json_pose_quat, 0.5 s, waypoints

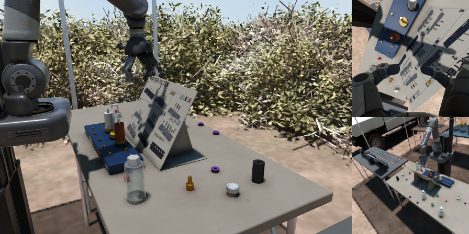R 442 153 308, 0 0 -100, 77 63 0, 49, tips 0 -37 158, 30 125 157, 0 35 161, -30 125 157. Base. Camera 256 -973 518, 27 91 -31, 96 -29 -2
{"arm": {"position": [0.442, 0.153, 0.308], "rotation": [0.002, 0.427, 0.904, 0.000], "gripper": 0.049, "thumb": [0.000, -0.037, 0.158], "index": [0.030, 0.125, 0.157], "middle": [0.000, 0.035, 0.161], "ring": [-0.030, 0.125, 0.157]}, "base": [0.000, 0.000, 0.000]}

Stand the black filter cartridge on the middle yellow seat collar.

{"arm": {"position": [0.564, 0.009, 0.324], "rotation": [0.001, 0.568, 0.823, -0.004], "gripper": 0.048}}
